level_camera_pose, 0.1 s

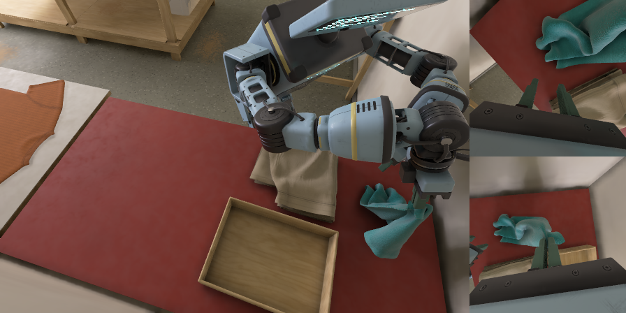R 421 530 206, 27 91 -33, -23 -27 -93, 4. L 503 694 398, 0 100 1, -88 1 -48, 38. Base. Camera 833, 0 85 53, 100 0 0
R605633301527591467477473407004 L626673349500600501412501452038 B500500500

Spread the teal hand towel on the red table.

R605633301527591467477473407006 L624679347500600501415501447038
